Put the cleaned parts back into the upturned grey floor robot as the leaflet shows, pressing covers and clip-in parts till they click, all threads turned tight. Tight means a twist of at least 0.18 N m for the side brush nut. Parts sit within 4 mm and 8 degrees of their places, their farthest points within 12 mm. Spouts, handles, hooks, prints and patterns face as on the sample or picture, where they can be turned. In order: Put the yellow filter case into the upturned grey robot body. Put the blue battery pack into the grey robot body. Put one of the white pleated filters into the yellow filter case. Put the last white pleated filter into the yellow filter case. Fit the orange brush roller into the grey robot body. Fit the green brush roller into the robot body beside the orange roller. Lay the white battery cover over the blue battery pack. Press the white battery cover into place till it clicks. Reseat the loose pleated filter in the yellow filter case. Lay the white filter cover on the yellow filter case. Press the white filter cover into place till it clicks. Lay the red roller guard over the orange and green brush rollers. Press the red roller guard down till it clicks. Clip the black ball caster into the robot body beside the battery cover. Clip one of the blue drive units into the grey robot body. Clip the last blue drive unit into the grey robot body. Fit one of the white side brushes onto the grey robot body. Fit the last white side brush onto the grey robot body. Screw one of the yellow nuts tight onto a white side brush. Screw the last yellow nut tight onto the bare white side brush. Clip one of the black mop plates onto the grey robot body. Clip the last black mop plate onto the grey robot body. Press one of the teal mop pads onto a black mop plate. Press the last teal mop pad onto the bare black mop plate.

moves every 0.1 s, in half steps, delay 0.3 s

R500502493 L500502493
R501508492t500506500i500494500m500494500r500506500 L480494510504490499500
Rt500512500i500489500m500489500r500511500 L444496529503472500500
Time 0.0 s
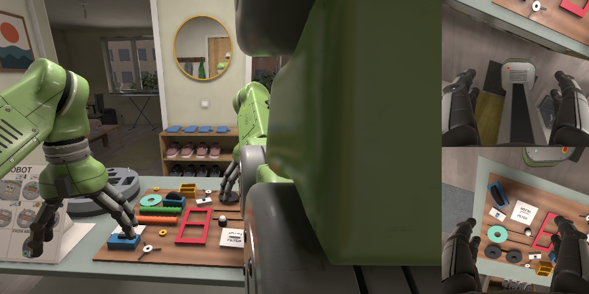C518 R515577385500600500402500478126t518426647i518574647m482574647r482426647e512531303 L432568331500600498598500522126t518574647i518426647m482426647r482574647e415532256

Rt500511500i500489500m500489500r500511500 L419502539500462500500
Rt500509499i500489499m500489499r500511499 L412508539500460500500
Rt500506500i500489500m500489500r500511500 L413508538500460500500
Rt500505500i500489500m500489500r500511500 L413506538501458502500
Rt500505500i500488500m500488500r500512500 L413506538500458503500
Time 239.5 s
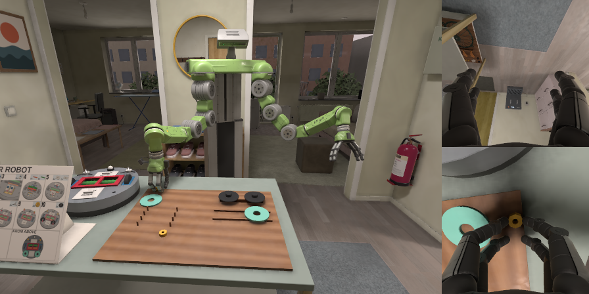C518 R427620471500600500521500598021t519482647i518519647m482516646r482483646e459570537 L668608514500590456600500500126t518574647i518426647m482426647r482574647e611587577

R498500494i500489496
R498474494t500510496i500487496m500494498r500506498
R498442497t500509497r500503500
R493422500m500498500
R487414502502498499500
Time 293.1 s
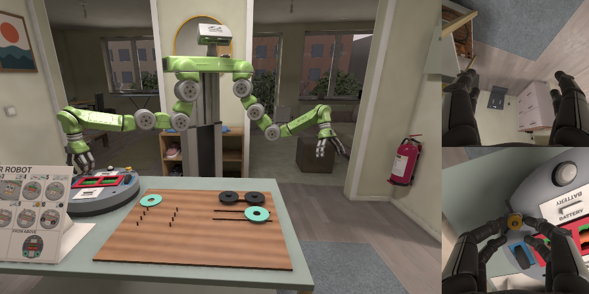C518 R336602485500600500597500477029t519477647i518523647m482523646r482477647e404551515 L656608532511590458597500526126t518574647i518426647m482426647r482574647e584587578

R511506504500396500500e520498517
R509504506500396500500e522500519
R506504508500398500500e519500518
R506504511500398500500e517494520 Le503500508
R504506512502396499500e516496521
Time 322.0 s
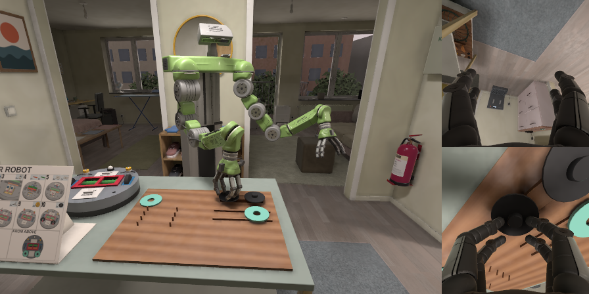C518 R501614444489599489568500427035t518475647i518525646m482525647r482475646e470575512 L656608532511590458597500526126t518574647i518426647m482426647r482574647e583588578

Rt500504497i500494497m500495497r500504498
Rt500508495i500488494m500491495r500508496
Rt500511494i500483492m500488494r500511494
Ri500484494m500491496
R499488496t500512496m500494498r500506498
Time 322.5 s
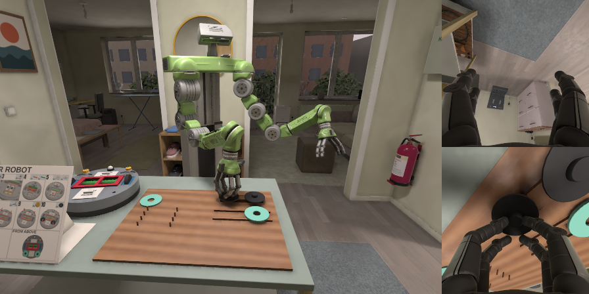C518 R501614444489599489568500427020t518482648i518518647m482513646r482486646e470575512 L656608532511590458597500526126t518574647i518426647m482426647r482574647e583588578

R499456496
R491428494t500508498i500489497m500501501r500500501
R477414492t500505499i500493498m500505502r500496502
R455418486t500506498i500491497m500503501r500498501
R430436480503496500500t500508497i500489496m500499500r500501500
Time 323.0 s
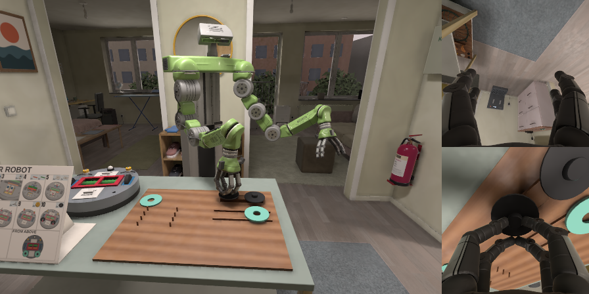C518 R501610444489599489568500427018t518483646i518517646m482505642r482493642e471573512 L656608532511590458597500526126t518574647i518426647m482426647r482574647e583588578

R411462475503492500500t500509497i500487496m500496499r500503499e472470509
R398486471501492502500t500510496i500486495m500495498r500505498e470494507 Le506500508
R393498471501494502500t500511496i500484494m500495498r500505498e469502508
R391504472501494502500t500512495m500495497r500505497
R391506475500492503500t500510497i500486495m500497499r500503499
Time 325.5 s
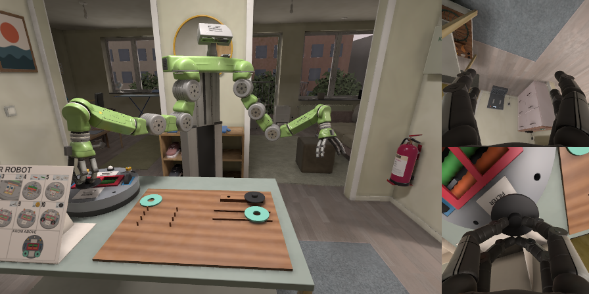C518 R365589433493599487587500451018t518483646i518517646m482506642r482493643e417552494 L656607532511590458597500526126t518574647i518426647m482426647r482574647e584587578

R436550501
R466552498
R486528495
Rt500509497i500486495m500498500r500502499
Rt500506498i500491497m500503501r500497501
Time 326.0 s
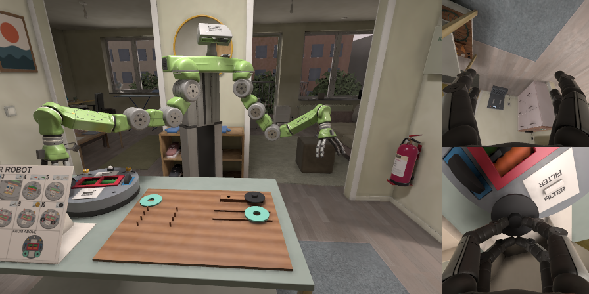C518 R340595437494599486590499456018t518483646i518517646m482506642r482493643e401546492 L656608532511590458597500526126t518574647i518426647m482426647r482574647e584587578

Rt500505499i500493498m500504502r500495502
R498508494
R501512494503498500500
R501516494r500499500
R498520494
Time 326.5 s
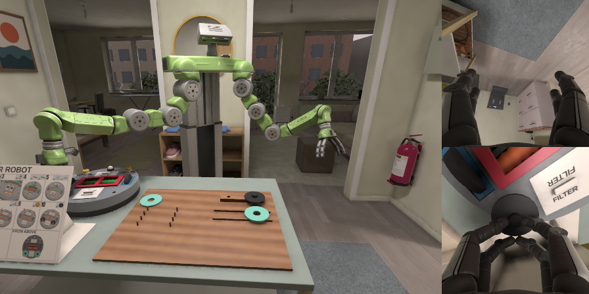C518 R339597437493599486590500456019t518482647i518517646m482508643r482491643e401548492 L656608532511590458597500526126t518574647i518426647m482426647r482574647e584587578

R496522495502500499500
R496520495
R496518495
Ri500492497m500499500r500501500
Rm500501500
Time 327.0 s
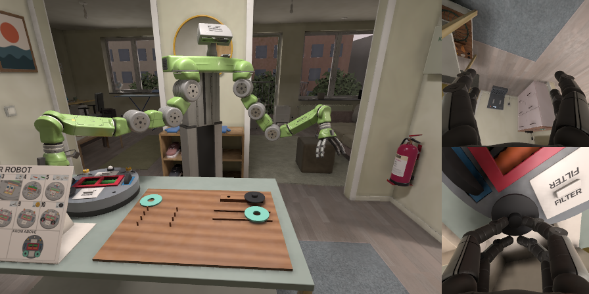C518 R340601437493599487590501457019t518482647i518518647m482510644r482489644e401549492 L656608532511590458597500526126t518574647i518426647m482426647r482574647e584587578

hold
Ri500493498
Rr500499500
hold
R495504494
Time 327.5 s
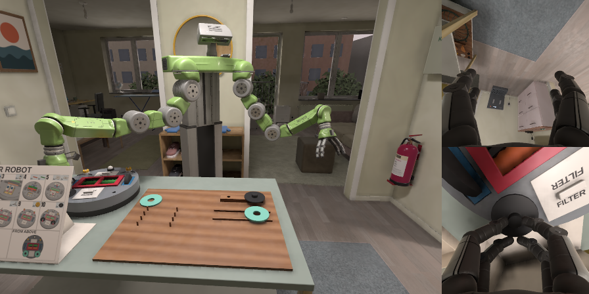C518 R340602437493599487590501456019t518482647i518517646m482510644r482489644e401550492 L656608532511590458597500526126t518574647i518426647m482426647r482574647e584587578

hold
R496504495
hold
hold
R496514495
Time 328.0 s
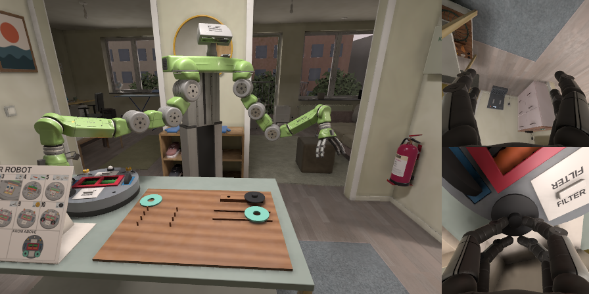C518 R340602437493599487590501456020t518482647i518518647m482510644r482489644e401549492 L656608532511590458597500526126t518574647i518426647m482426647r482574647e584587578

R496524495
R496530495
R496536495t500507497i499491497m500498499r500502499
R496546495t501508497i499489496m500496498r500504498
R496554495t500509497i500488496m500494498r500505498
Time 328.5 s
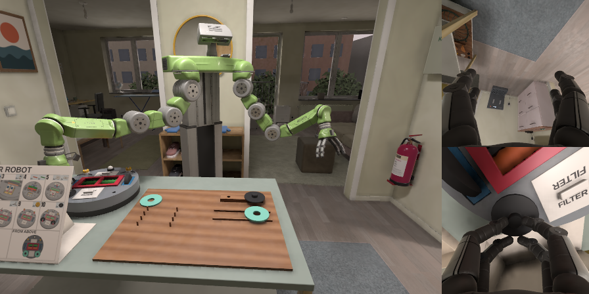C518 R340603437493599487590501456019t518482647i518518646m482510644r482488644e401550492 L656608532511590458597500526126t518574647i518426647m482426647r482574647e584587578

R498554494t500510497i500486496m500494498r500505498
R499550496t500511496i500484495m500495498r500505498
R499536496t500512496i500483495m500495498r500505498
R499520496
R499504496
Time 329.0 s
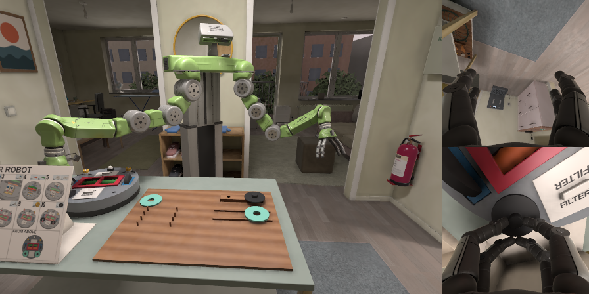C518 R339604437492599487590502456019t518483646i518518645m482506642r482492642e400550491 L656608533511590458597500526126t518574647i518426647m482426647r482574647e583587578

R499492496
R498488497
Rt500511496i500486495m500497499r500503499
Rt500512495i500484494m500496498r500505498
hold
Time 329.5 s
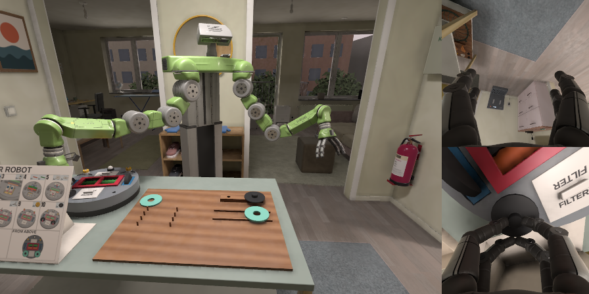C518 R339603437494599488590501456018t518482646i518517646m482505642r482493642e401550491 L656607532511590458597500526126t518574647i518426647m482426647r482574647e584587578

Rt500505499i500491497m500496499r500504499
Rt500496502i500501500m500499500r500501500
Rt500488504i500513504m500509502r500492502
Rt500482503i500519504m500517503r500485503
Rt500482503i500516503m500517503r500484503
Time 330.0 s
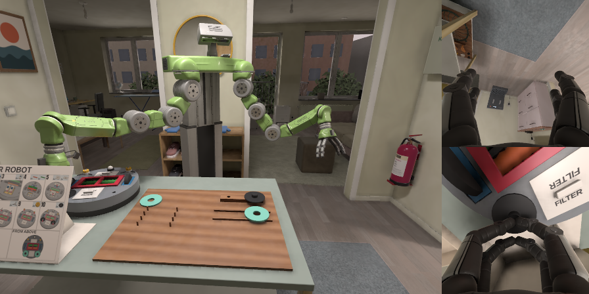C518 R340601437493599487590501456000t518493643i518506643m482506642r482493642e401549492 L656608532511590458597500526126t518574647i518426647m482426647r482574647e584587578

Rt500492500i500516502m500512502
Rt500499500i500506500m500506501r500494501
Ri500501500m500503501
R501502494
R522482496r500499500
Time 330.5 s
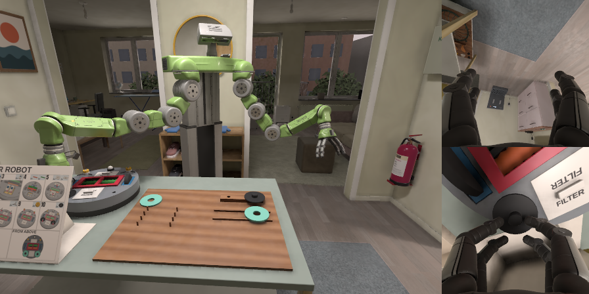C518 R340601437493599487590501456036t518473647i518525647m482522646r482478646e401549492 L656608532511590458597500526126t518574647i518426647m482426647r482574647e584587578

R548462497m500501500
R575466496500498500500
R598484497
R608498497502496499500
R610502497
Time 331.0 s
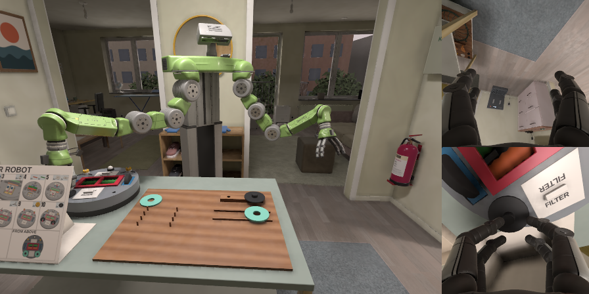C518 R345597437493599487590501456036t518474647i518526647m482525647r482475646e405551493 L656607532511590458597500526126t518574647i518426647m482426647r482574647e584587578

R610504497
R610506497500498497500
R610506497500496497500
R610506497
R612506496502496499500
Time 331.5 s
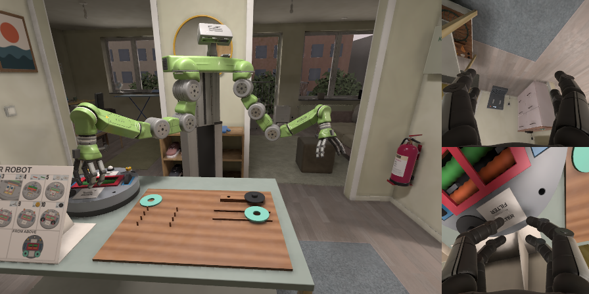C518 R374594438493599487591501458036t518474647i518526647m482526647r482475646e423560499 L656608532511590458597500526126t518574647i518426647m482426647r482574647e584587578

R612506496
R610506497
R610506497502498499500
R610506497500496497500e545496536
R610506497500496497500e541494534
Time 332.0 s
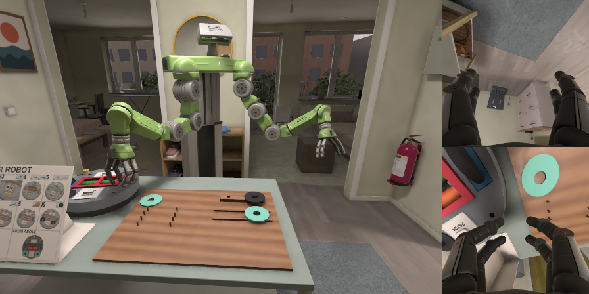C518 R404594438493599486592501461036t518474647i518526647m482526647r482475646e439565507 L656608532511590458597500526126t518574647i518426647m482426647r482574647e584587578

R612506496e537496530
R612506496502498499500e535498526
R610504497502496499500e531498522
R610506497e530498520
R610506497500498497500e530494517
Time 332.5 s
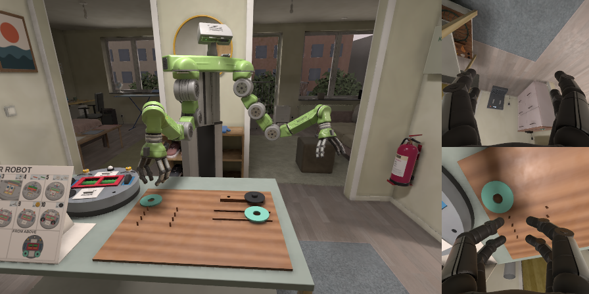C518 R435594439494599486593501463036t518474647i518526647m482526647r482475646e450567513 L656608532511590458597500526126t518574647i518426647m482426647r482574647e583587578

R610506497500496497500
R610506497
R610506497
R610506497499498498500
R610506497499496498500
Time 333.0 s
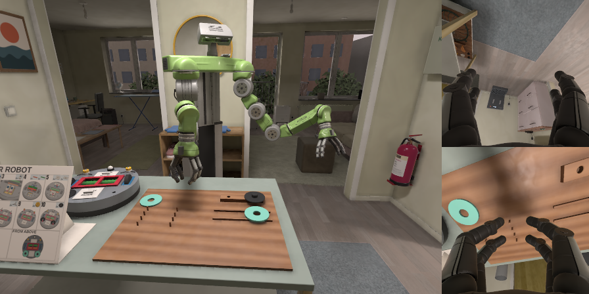C518 R465594439494599486594501466036t518474647i518526647m482526647r482475646e459567513 L656608532511590458597500526126t518574647i518426647m482426647r482574647e583587578

R610506497e541482494 Le504500509
R610504497500496497500e545474494
R612504499e548474491
R610506497499496498500e551472492 Le504498509
R605518496e551480492
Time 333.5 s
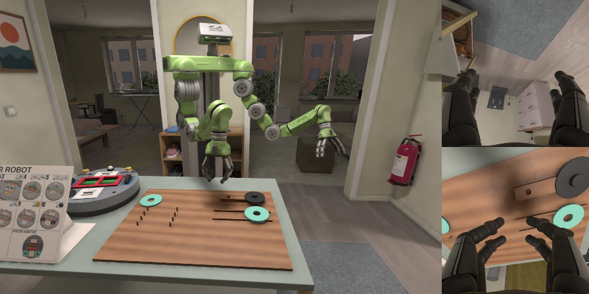C518 R496594439494599486594501467036t518474647i518526647m482526647r482475646e469567509 L656608532511590458597500526126t518574647i518426647m482426647r482574647e583587578

R595530496e550498493 Le508500507
R568550497500498497500
R540560497
R516544495
hold
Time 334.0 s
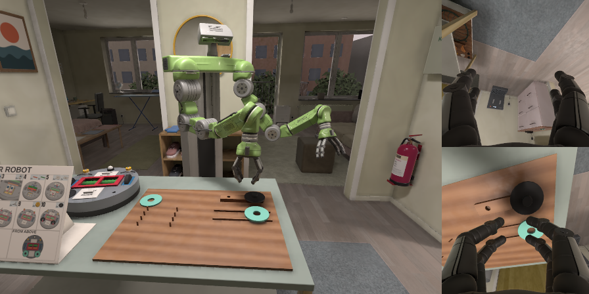C518 R524597440494599485595501469036t518474647i518526647m482526647r482475646e482563503 L656608532511590458597500526126t518574647i518426647m482426647r482574647e583587578

hold
hold
R500528497
R499550498
R498554497
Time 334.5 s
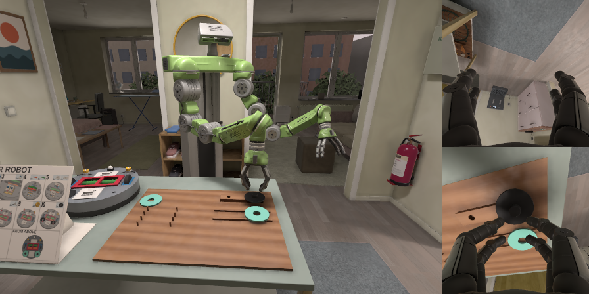C518 R530604440496599485595500470036t518474647i518526647m482526647r482475646e485567503 L656608532511590458597500526126t518574647i518426647m482426647r482574647e583587578

R499544496
R500526497
R500512497498500501500
hold
hold
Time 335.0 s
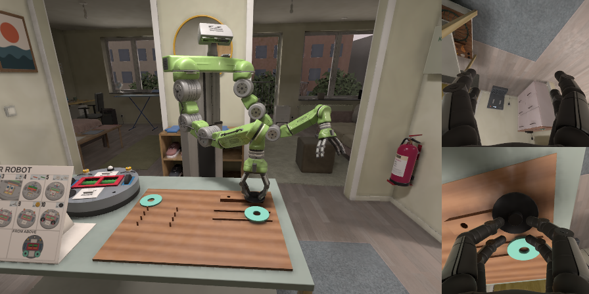C518 R530614440496599486595500470036t518474647i518526647m482526647r482475646e484572504 L656608532511590458597500526126t518574647i518426647m482426647r482574647e583587578

Rt500503500i500498500m500497500r500502500
Rt500508500i500492500m500491500r500508500
Rt500512500i500488500m500488500r500511500
Rt500512500i500488500m500488500r500511500
Rt501500500i500493500m500494500r500505500
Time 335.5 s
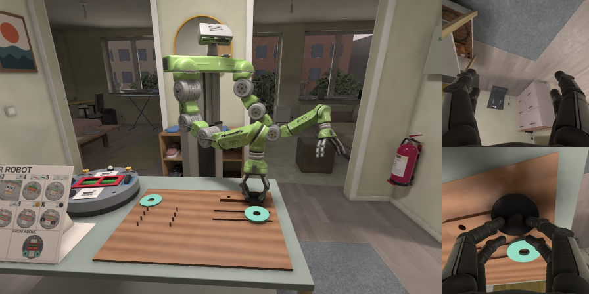C518 R530614440495599485595500470034t518476647i518525646m482525647r482476646e484572504 L656608532511590458597500526126t518574647i518426647m482426647r482574647e583587578

Ri500500499m500495499r500505500
Rt500506498i500494498m500496498r500503499
Rt500513496i500489496m500490496r500509496
Rt500517495i500483494m500486494r500513494
Ri500481492m500488494r500512494
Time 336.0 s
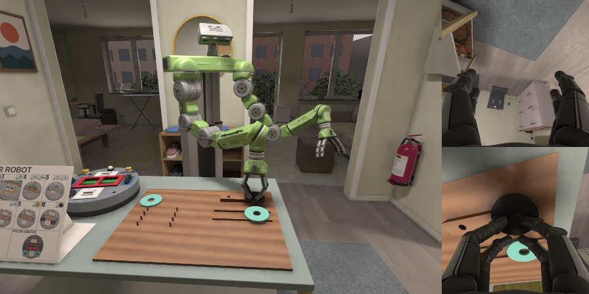C518 R530614440495599485595500470021t519481647i518518647m482512647r482487646e484572504 L656608532511590458597500526126t518574647i518426647m482426647r482574647e583587578

R500502497t500514495i500480493r500509496
R500476497i500481493m500492496
R496444495
R488422497
R473416498
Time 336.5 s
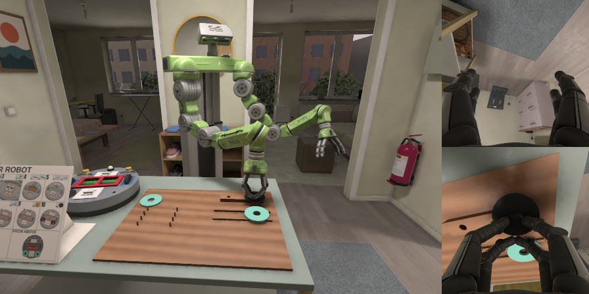C518 R530614440495599485595500470018t519484647i518519647m482505643r482493643e484572504 L656608532511590458597500526126t518574647i518426647m482426647r482574647e583587578

R451426494500498500500
R429444496503494500500
R409468496503492500500
R398486494501492502500
R395500494501492502500
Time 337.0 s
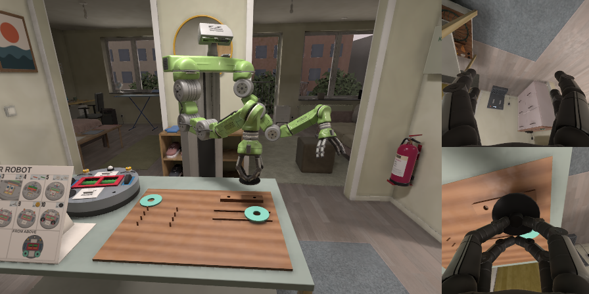C518 R522593440496599484596499472018t519485647i518519647m482505643r482493643e482563504 L656608532511590458597500526126t518574647i518426647m482426647r482574647e583587578

R394504495501492502500e454504535
R395506497501492502500e458512531 Le508500507
R395506497501492502500e461508532
R394506495501492502500e464504529 Le504496509
R394506495501492504500e466500528
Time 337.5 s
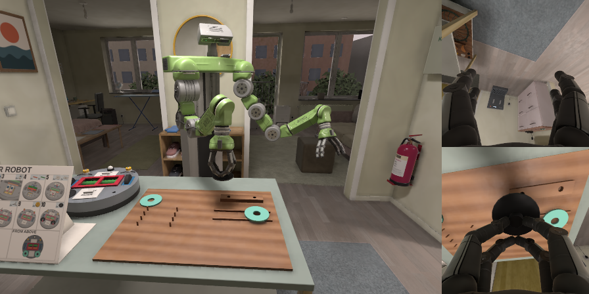C518 R494589440498599484598499479018t519485647i518519647m482505643r482493643e468562510 L656608532511590458597500526126t518574647i518426647m482426647r482574647e583588578

R394506495501492504500e469496528
R394508495501492502500e472498523
R394508495501492502500i501480492e474498519
R394506495501492502500i501480492e476492518
R395504497501492502500i501480492e477492512
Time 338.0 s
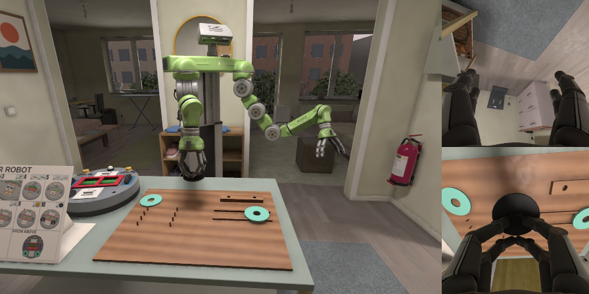C518 R466589440498599484599500487018t519485647i518519647m482505643r482493643e459565514 L656608532511590458597500526126t518574647i518426647m482426647r482574647e583587578

R395504497501492502500i501480492e475496506
R395506494500492503500i501480492e476492505
R395506494500492503500i501480492e475486506
R395506497501492502500i502480492e471484502
R395506497500494500500i502480492
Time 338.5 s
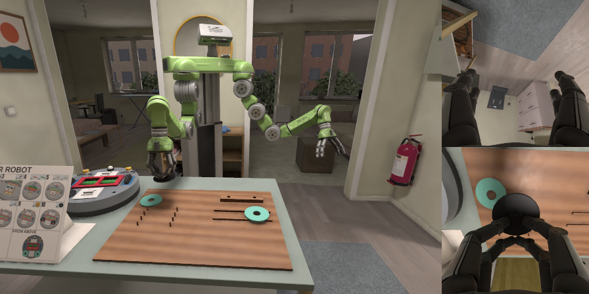C518 R437589440500599484600499495018t519485647i518519647m482505643r482493643e451566513 L656608532511590458597500526126t518574647i518426647m482426647r482574647e584588578

R394506495498494501500i502480492
R395506494500492503500i502480492
R396510495501490502500i502480492
R405518497501492502500i502480492
R429538496498496501500i502480492e479500508
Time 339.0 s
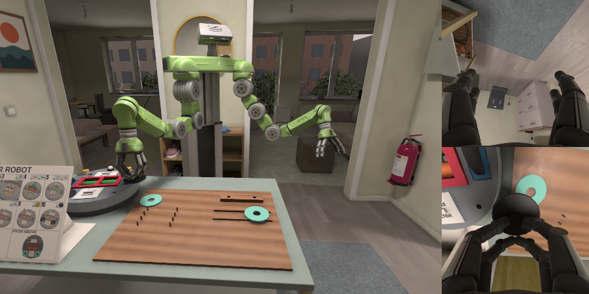C518 R408589440501599484600500502018t519485647i518519647m482505643r482493643e440563509 L656608532511590458597500526126t518574647i518426647m482426647r482574647e584587578

R458552494i502480492e492516513 Le502498506
R482540496i502480492
R495516496500500503500i502480492
R499506496i502480492
Ri502480492
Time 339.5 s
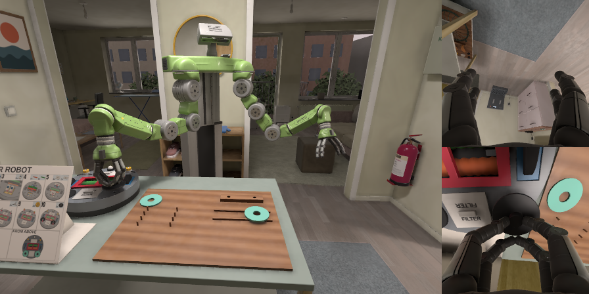C518 R389597440502599484600499507018t519485647i518519647m482505643r482493643e430563505 L656608532511590458597500526126t518574647i518426647m482426647r482574647e584587578

Ri502480492
Ri502480492
Ri502480492
R499506496i502480492
Ri502480492
Ri503480492
R498506494i503480492
Ri503480492
R496508495i503480492
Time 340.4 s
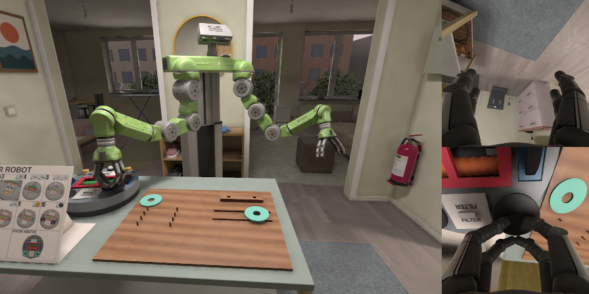C518 R389597440501599484600501507018t519485647i518519647m482505643r482493643e431564505 L656608532511590458597500526126t518574647i518426647m482426647r482574647e583587578

R495512496502500499500i503480492
R495516496i503480492
R496520495i503480492
R498522494i503480492
R499524496i503480492
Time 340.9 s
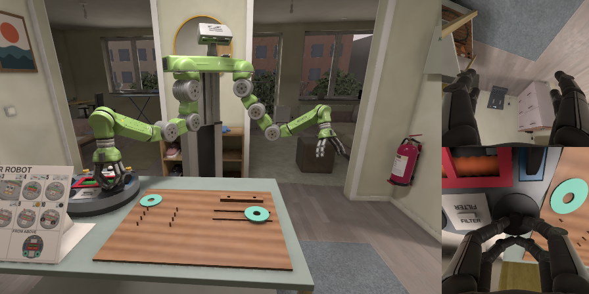C518 R389598440501599484600500507018t519485647i518519647m482505643r482493643e430565505 L656608532511590458597500526126t518574647i518426647m482426647r482574647e584587578

R499518496i503480492
Ri503481492
Ri503481492
R499506496i503481492
Ri503481492
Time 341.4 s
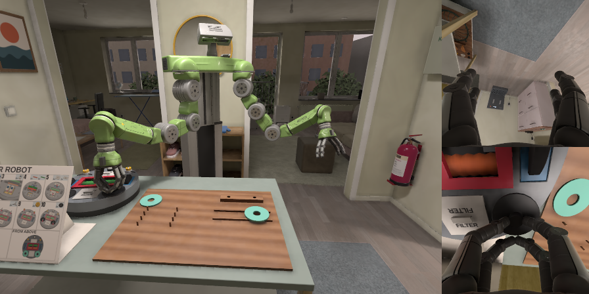C518 R389602440501599484600500507018t519485647i518519647m482505643r482493643e430567505 L656608532511590458597500526126t518574647i518426647m482426647r482574647e584587578

R499512496i503481492
R499520496i503481493
R499526496i503481493
R499536496i503481493
R499544496i504481493
R499552496
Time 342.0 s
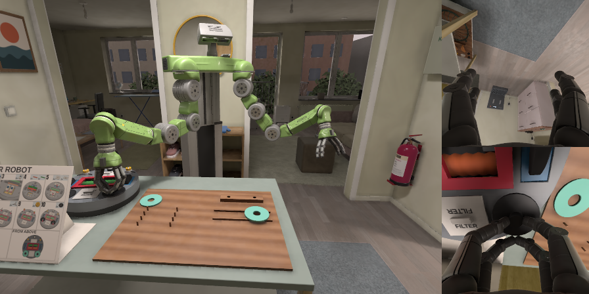C518 R389603440501599484600501507018t519485647i518519647m482505643r482493643e430567505 L656608532511590458597500526126t518574647i518426647m482426647r482574647e584587578

R499556496
R499556496
R499548496
R499532496
R500516497
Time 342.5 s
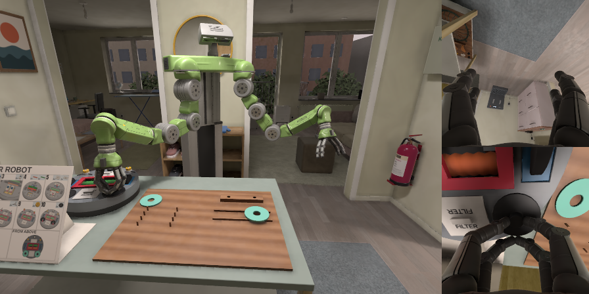C518 R388604440499599484600502507018t519485646i518520645m482505643r482493643e430568505 L656608533511590458597500526126t518574647i518426647m482426647r482574647e583587578

R500500497
R500494497
R500494497
hold
hold
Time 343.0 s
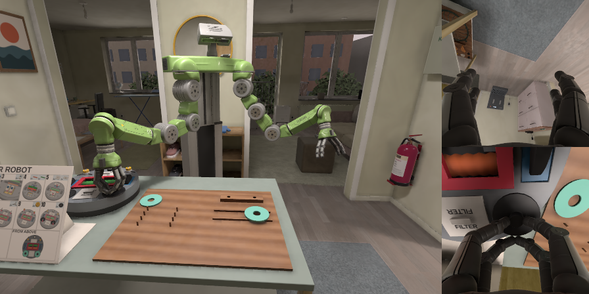C518 R388603440501599486600500507018t519485647i518519647m482505643r482493643e430567504 L656608532511590458597500526126t518574647i518426647m482426647r482574647e583587578

hold
Rt500507497i500490497m500496498r500504498
Rt500501500i500500499m500499500r500501500
Rt500499500i500501500m500501500r500499500
R499502496t500498500i500501500m500502500r500498500
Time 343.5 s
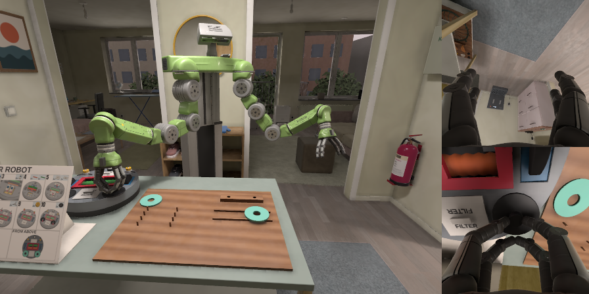C518 R389603440501599484600500507018t519484647i518518647m482505643r482493643e430567505 L656607532511590458597500526126t518574647i518426647m482426647r482574647e584587578

Rt500497500i500503500m500502500r500498500
Rt500497500i500504500m500503500r500497500
Rt500493500i500508500m500513502r500489502
Rt500489499i500512500m500520502r500482502
Rt500485499i500516500m500523502r500478502
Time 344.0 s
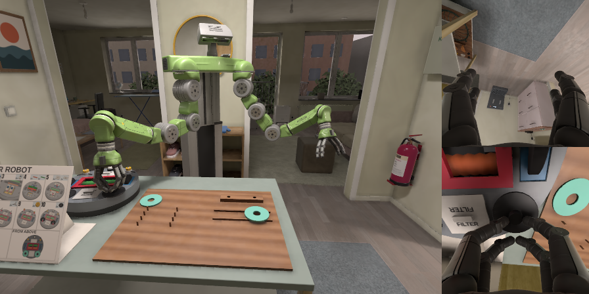C518 R389602439501599484600500507023t519482648i518521647m482507644r482491644e430567505 L656608532511590458597500526126t518574647i518426647m482426647r482574647e584587578

Rt500484499i500518499m500523501r500478501
Rt500483500i500518500m500521501r500479501
Rt500483499i500519499m500521500r500479500
Rt500484500i500517500m500518500r500482500
Ri500510500r500488500
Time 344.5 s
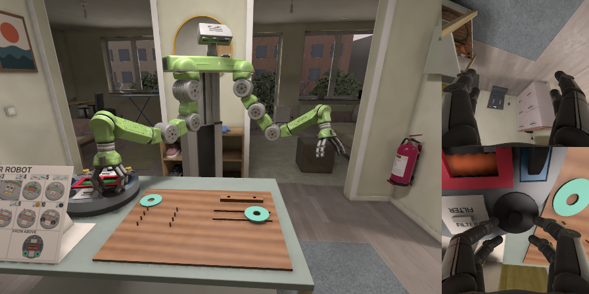C518 R389602440501599484600500507061t519463647i518540647m482535647r482466646e430567505 L656608532511590458597500526126t518574647i518426647m482426647r482574647e584587578

Ri500503500
Ri500499500
hold
hold
hold
hold
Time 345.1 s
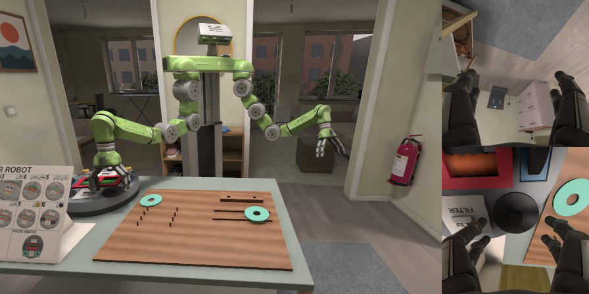C518 R389602440501599484600500507097t519444647i518557647m482555647r482445647e430567505 L656608532511590458597500526126t518574647i518426647m482426647r482574647e584587578

R504496495
R512480493
R533470490502494499500
R562472486503484500500
R587482479503476500500
R600494477503468500500
R603500477504464502500
